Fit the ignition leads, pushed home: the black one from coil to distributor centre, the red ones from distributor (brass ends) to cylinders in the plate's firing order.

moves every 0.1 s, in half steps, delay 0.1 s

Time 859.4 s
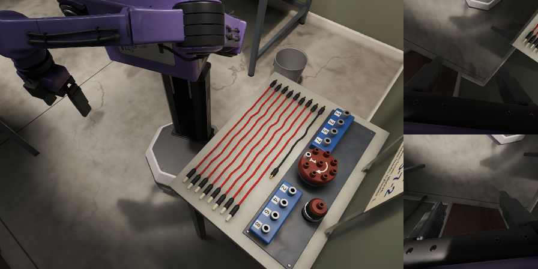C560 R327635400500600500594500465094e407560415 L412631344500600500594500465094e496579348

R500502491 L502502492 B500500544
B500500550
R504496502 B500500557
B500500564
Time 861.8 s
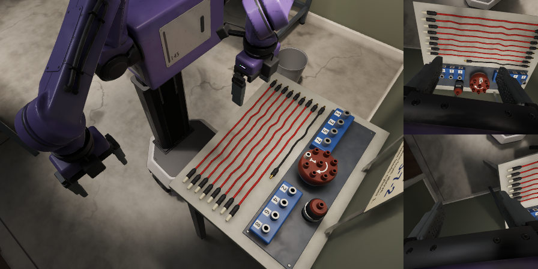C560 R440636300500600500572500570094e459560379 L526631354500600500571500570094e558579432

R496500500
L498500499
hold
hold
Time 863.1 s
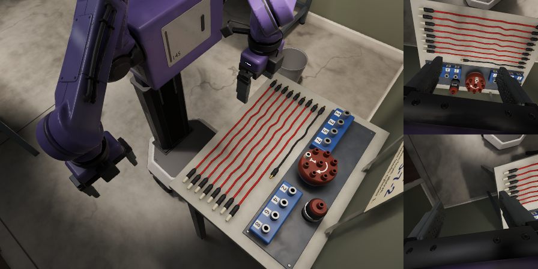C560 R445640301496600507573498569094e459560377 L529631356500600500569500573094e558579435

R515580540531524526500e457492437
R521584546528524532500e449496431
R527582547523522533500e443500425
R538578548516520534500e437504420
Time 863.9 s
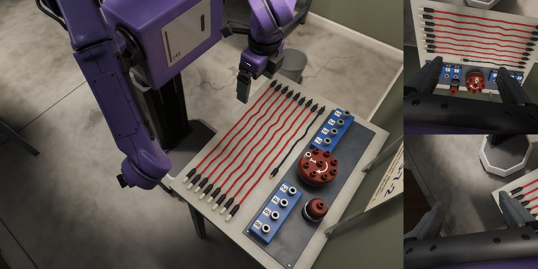C560 R455665314471590531585510551094e443560355 L529631356500600500569500573094e558579435

R599522515469518499500e422536425
R605508508463520489500e426540432
R608492502461524479500e428542440
R607478500463526473500e433542447
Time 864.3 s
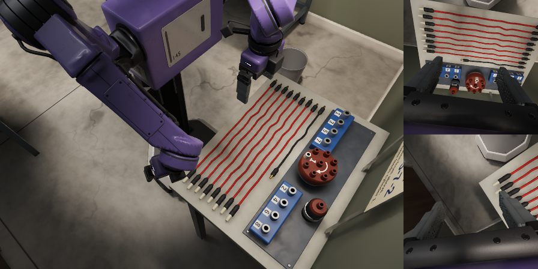C560 R471669317472594518590519540094e431565343 L529631356500600500569500573094e558579435

R600468496467528468500e439542453
R590462495472528468500e446538461
R576462494476526469500e456534469
R560464494483522472500e464528478
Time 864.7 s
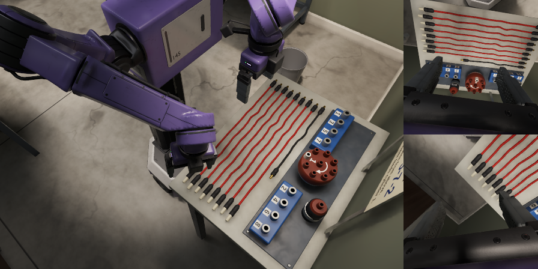C560 R487664316489599503597510524094e421571335 L529631356500600500569500573094e558579435

R541472495488516480500e474520486
R524482497493510487500e484512491
hold
hold
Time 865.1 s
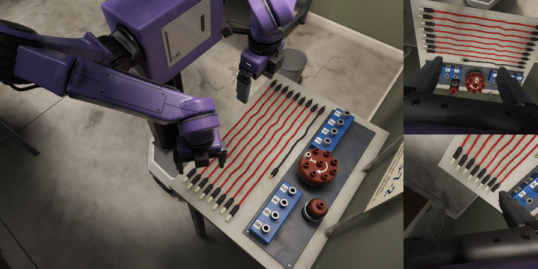C560 R493660315500600496599501514094e417575332 L529631356500600500569500573094e558579435

hold
hold
R506504501500502500460 L509506505500496500460
R516508504500506500460 L518514510498488499460
R531514510500512500460 L540530519497476496460
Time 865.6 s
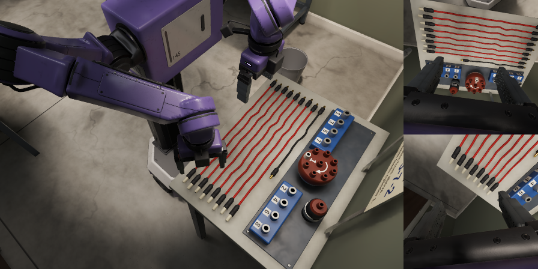C560 R494660315501600496599500514079e416575332 L529631356500600500569500573076e558579435

R549522515498520499467 L561546531495462493467
R568532521498526499500 L586566543494448490500
R582538525497532501500e604488507 L604580555493438487500
R590542527497536501500e614496508 L617590562494430485500
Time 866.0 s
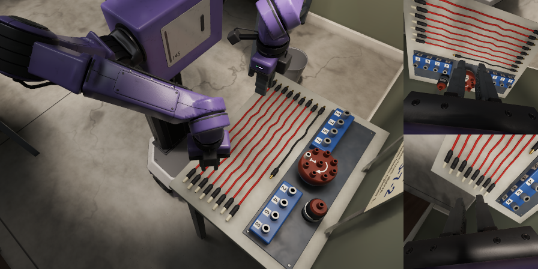C560 R499662316500600496600500507021e425573332 L535636359503600498558500582021e563580440

R593544526498538499500 L622594565494428485500
R593546526498540499500 L622594565497426485500
R595546527498540499500 L622594565498426483500
R595546527498540499500 L624594566501424482500
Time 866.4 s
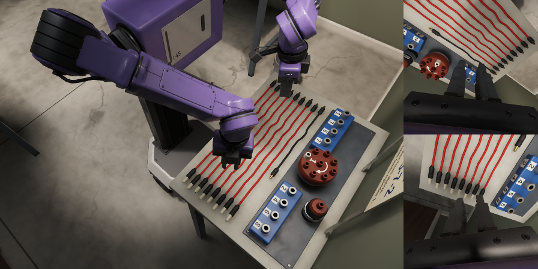C560 R515670320498600494599501484021e444573334 L556652369512599497518500598021e572584450

R596546528498540499500 L626594565502424483500
R597546526496540498500e605536528 L626596565504424484500
R596548528498540499500e603546529 L626594562504424484500
R598552529498538499500e600554530 L622596560507426483500
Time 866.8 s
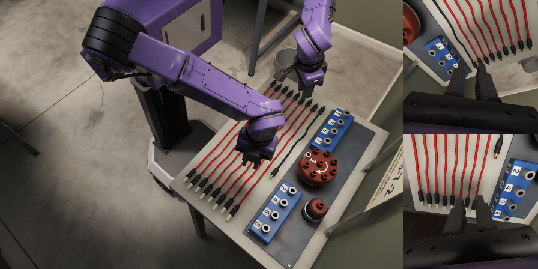C560 R530677324497600494593501463021e462576338 L577667379520598505476500597021e577589456

R596556532498536499500e598562533 L616596555509428484500
R591562534498532499500e591566534 L601594544509436487500
R581566535498528499500e581570531 L580590533508446489500
R563568530498520499500 L556580519505460491500
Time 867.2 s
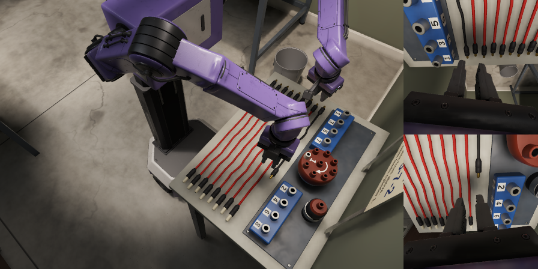C560 R545686329495600494583501445021e478586343 L596683388523596518440499580021e581597455

R547562523498514499500 L534568509504474493500
R526550514 L519552503502484496500
R514534508 L509536500
R505520503 L503520499
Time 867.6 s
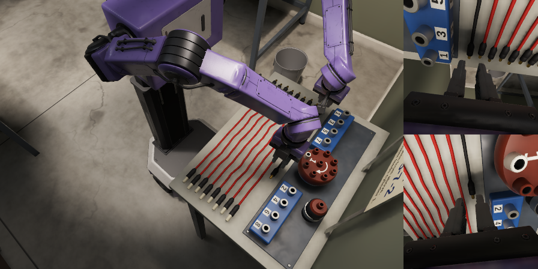C560 R554695333494600493578501437021e488596347 L603694391523594525426500568021e582604450

hold
hold
hold
R500512500500502500500 L502512501
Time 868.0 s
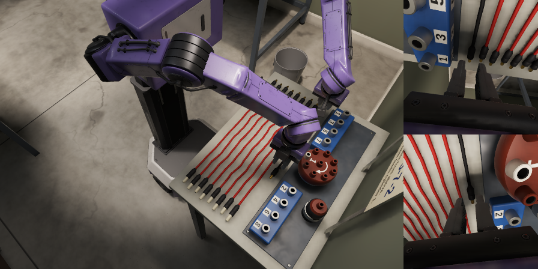C560 R555699333494600493577500436021e489597347 L604698391522594526425500566021e583605449

R498526499 L504526502500498500500
R497548496 L507548504
R496564495500502500500 L510562508
R495566493 L511568508500498500500
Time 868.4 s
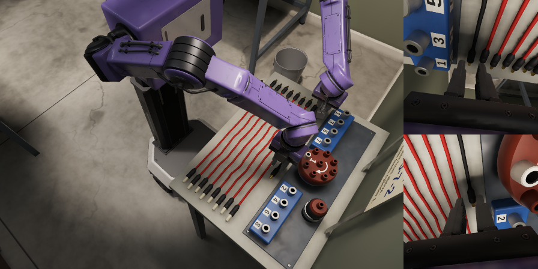C560 R555703333494600493577500436021e490599347 L604702391522594526424500566021e583607449

R493560492500502500500 L510560510
R493544492 L509546509
R494530494e503522490 L507530508
R495516497
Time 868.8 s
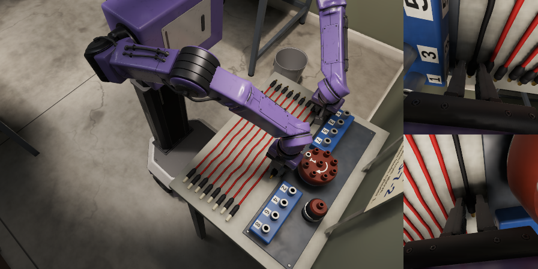C560 R554712332494600494576500435021e492605346 L606711392522594526424500565021e584613447

R498508499
L500502500
hold
hold
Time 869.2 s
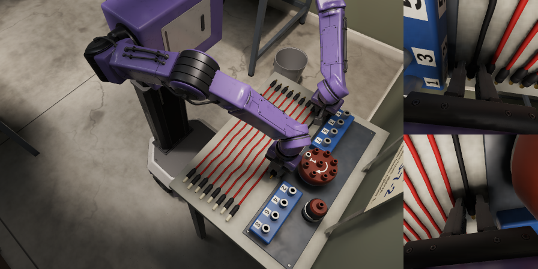C560 R554714332494600493576500435021e492607345 L606713393522594526424500565021e584614447

hold
R500502500500502500479 L500500500500500500479
hold
hold
R500502500500500500500
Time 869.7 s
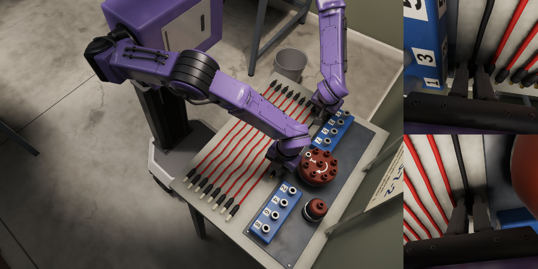C560 R554714332494600493576500434014e492607345 L606713393522594526424500565014e584614447

Le503508506
Le511528522
Le517552532
L500502500e517564539
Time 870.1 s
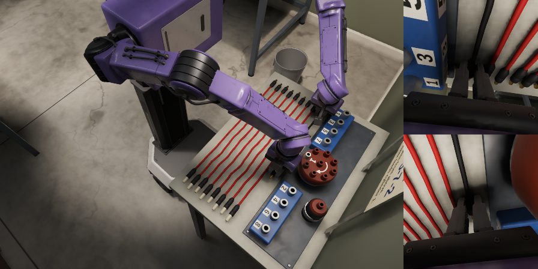C560 R554714332494600493576500434014e492607345 L606713393522594526424500565014e585616448

L500502500e516572538
Re502502501 Le510570535
Le506572531
Le502572530
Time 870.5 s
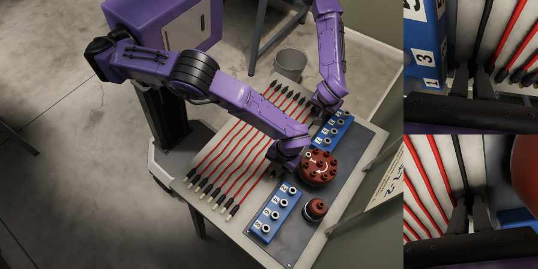C560 R554714332494600493576500435014e492607345 L606713393522594526424500565014e587626454

R500494500503500499500 L500494500497500501500
R500484500505500496500 L500484500494500503500
R500466500517500486500 L499466497483500514500
R502448501530500475500 L497446496470500525500
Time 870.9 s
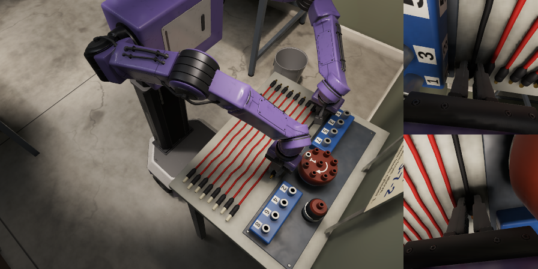C560 R554713332495600494576500435014e492606345 L606712393522594525424500565014e588635458

R507432504547500460500 L495432493453498540500
R512422507563502448500e380498374 L491422491437498552500
R518418508573504437500e361534362 L492420486426496560500
R519418506578504433500e356574368 L491420484421494564500
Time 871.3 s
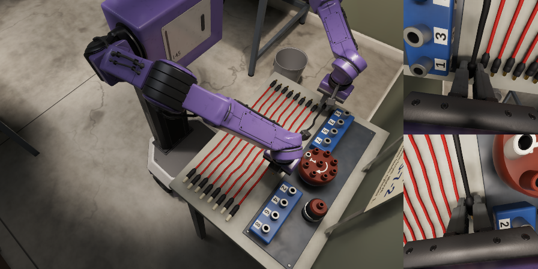C560 R555703333517596520575500434014e480601333 L606701392499600500424500564014e589634471

R523418504580508430500 L489420478417490564500
R526420503578512429500 L486420476415488563500
R526420498574518427500 L482420467415480558500
R528422490570528427500 L475422459416470554500
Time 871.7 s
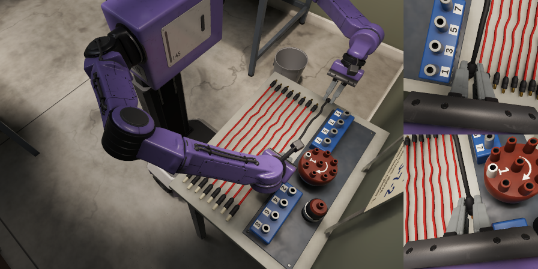C560 R559690334551567554573500431014e458614314 L603689388467584457421500561014e586637487

R523426471559542430500 L464428441420456545500
R514434450548558437500 L452438426431438535500
R502450442532560454500 L449454426448436524500
R495470447520550472500 L458470440467446514500
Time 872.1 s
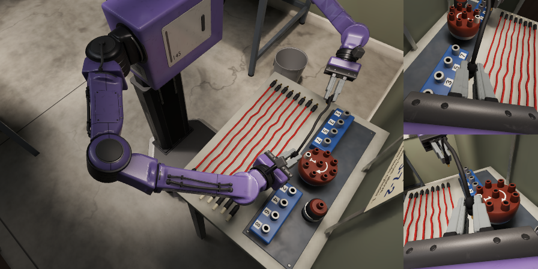C560 R563679332578528556559499419014e442633309 L599679381464553424410502544014e582641498

R493484459510536485500 L467484457482460508500
R495492468504528493500 L475492466491470504500
R497496473503524495500 L480498471495474502500
R497496473502522496500 L480494471495476502500
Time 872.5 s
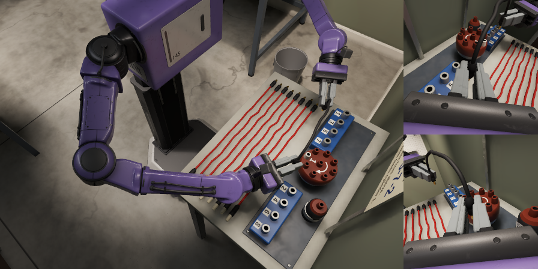C560 R562675323593513536536500407014e432641310 L592675371485539409401500517014e580641502

R494494474503522495500 L479496472496474500500
R494492474502522496500 L477494471495476502500
R495494472502522496500 L473494469495478502500
R496496470502522496500 L473492467495478502500
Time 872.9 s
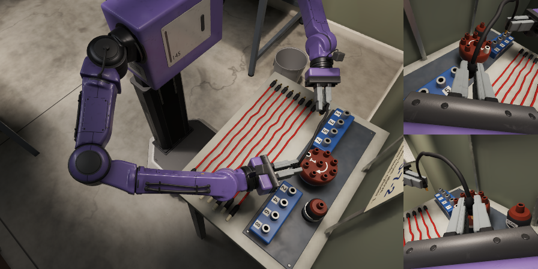C560 R561674319596511524524500403014e428645311 L589674367497537407400501503014e581639500

R496496470501522498500 L475494466497478501500
R494496469499522497500 L480492466496474500500
R495496468499522497500 L483492465496474500500
R494496469501522498500 L483494465496474500500
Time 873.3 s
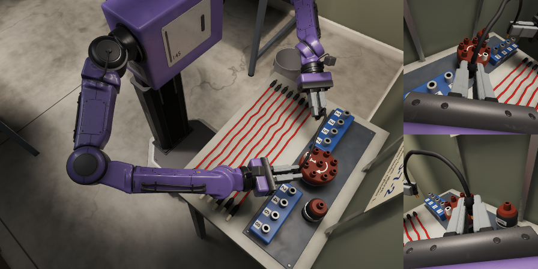C560 R560673314599510512512500401014e424649312 L584674361508536407400500492014e582645497

R495496468501522498500 L481494464497474501500
R505498453501528498500 L478498440498468499500
R523500433501538498500 L472500405498458499500
R546508425501538498500 L481506380498458499500
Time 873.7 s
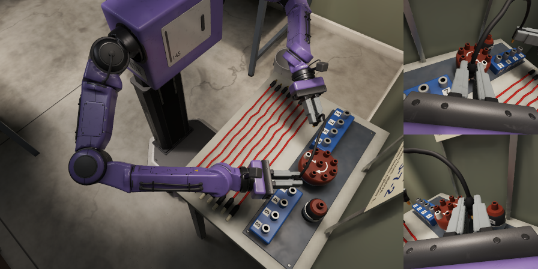C560 R560673309600509499499500400014e422656315 L581673354522535409403500477014e581654489

R568518430500532500500 L497512373498466499500
R576522448500520500500 L513516389498480499500
R578522470 L521520411500490500500
R562516486 L522518439
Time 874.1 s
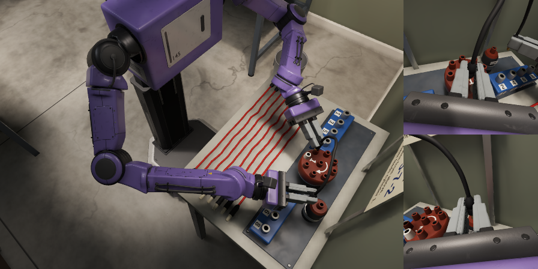C560 R570675298598509483483500401014e431667320 L580675335538534414409500460014e578665466

R544512495500502500500 L516514459
R526508498 L509510475501500498500
hold
hold
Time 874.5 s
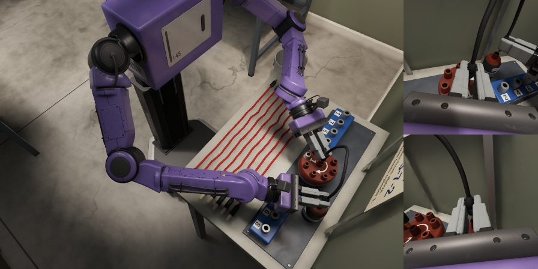C560 R577678296598509482482500402014e440668322 L583678328539534415409500458014e576666458

hold
hold
hold
R500504500 L500502500
R502510501 L502504501
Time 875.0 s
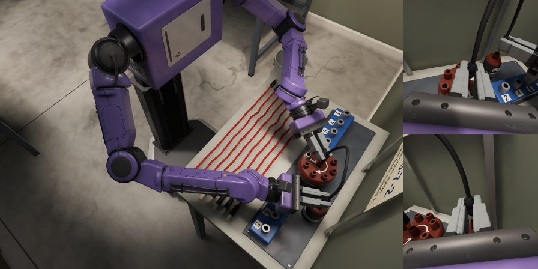C560 R577678296598509482482500402014e441668322 L583678328539534415409500458014e576666457

R502510501 L502506501
R502508501 L502508501
R500512500 L502516501
R500522500 L501524498
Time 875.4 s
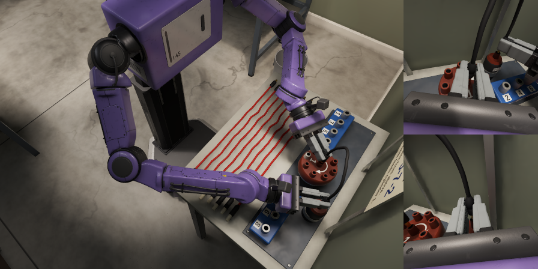C560 R578679296598509482482500402014e441669322 L583679328539535415409500458014e576666457

R503540495502500505500 L505540496505500503500
R503556490503502511500 L508554493509500505500
R506568489506502515500 L511562492511498508500e491512488
R505574487506502515500 L514566492511498508500
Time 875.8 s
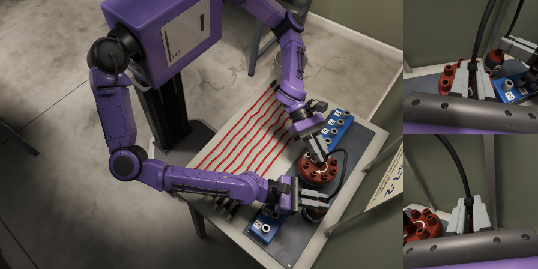C560 R578681296598509482482500402014e443670323 L584682328539535415409500458014e575667457

R507574488 L514562492
R507560488 L512556491
R504530493504500509500 L507530495509500505500
R501502498501500503500 L501502498504500502500
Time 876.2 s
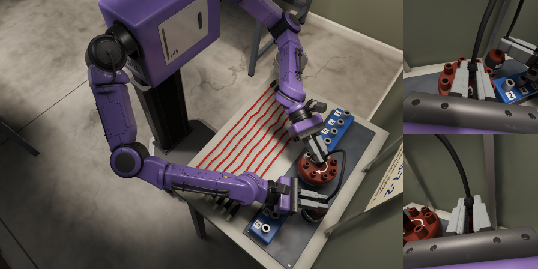C560 R578683296598508482481500402014e445670324 L584683328539534414409500458014e574669456

R500496500 L500496500502500501500
R500494500500500500500
L500494500500500500500
hold
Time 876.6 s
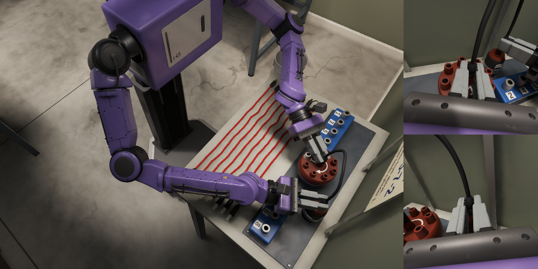C560 R578683296598509482482500402014e442671324 L584683328539534415409500458014e575668458

hold
hold
R499498502 L499498502500500500500
hold
hold
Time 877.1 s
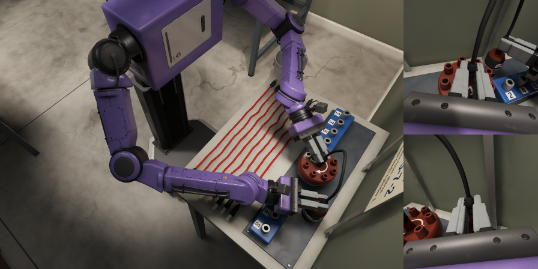C560 R578683296598509482482500402014e442671324 L584683328539535415409500459014e575668458

R499498502500500500500
R499498502500500500510 L499498502498500499510
R499498502500500500507 L499498502498500499507
hold
hold
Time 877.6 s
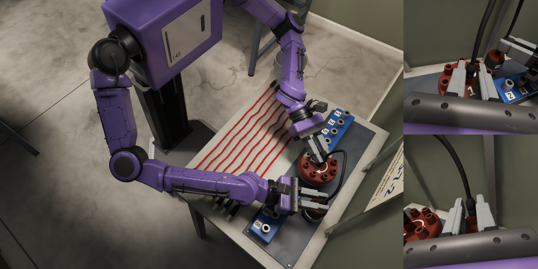C560 R578682296598509482482500402021e442671324 L583682328539534415409500459021e575668458

L500504500
hold
Re500510504
hold
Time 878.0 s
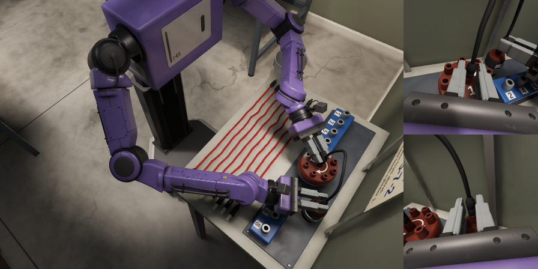C560 R578683296598509482482500402021e442671324 L584683328539534415409500459021e575668458

Re501514510
R493496501 L496496507
R480492503 L493492517
R454484509499498502500 L481484542502502501500
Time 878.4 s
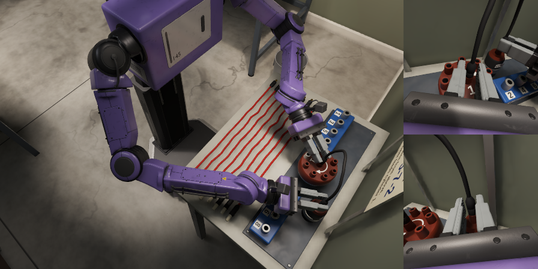C560 R577683296598509482482500402021e442672325 L583682328539534415409500459021e575668458

R424474513499496506500 L472476571506504501500
R406472517500490516500 L472474592515510506500
R402474517503482531500e403380428 L479478600526518510500
R401482514504476546500e415338422 L490482602536526513500
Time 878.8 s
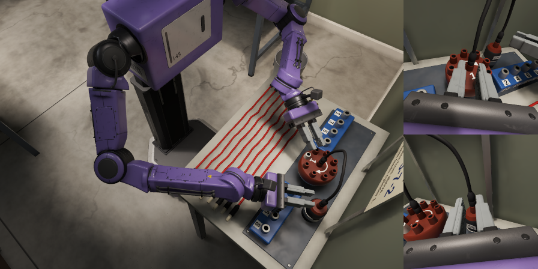C560 R566679298598513485485499401021e431671323 L580679339536539415408500461021e578665466

R407494504505472557500e436328433 L500492596547532514500
R414506498502468567500e461354456 L511500588553538515500
R422510501499462572500 L519504581560542515500
R428512506494454581500 L527510579568548513500e520426509
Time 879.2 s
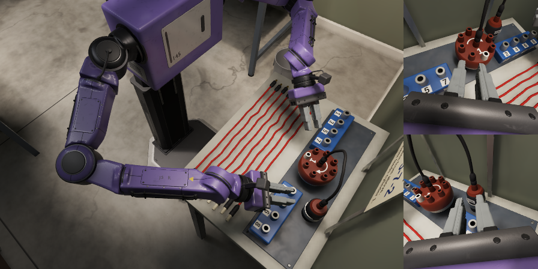C560 R552678299590543499499498400021e420646312 L580678354519561423403501478021e584652478

R433514506489450587500 L531514581577554510500e519432483
R434520505481448592500 L534520583582558504500e517440461
R433524502474448593500 L534522583585558499500e516436442
R431528501467448594500 L536526584584558492500
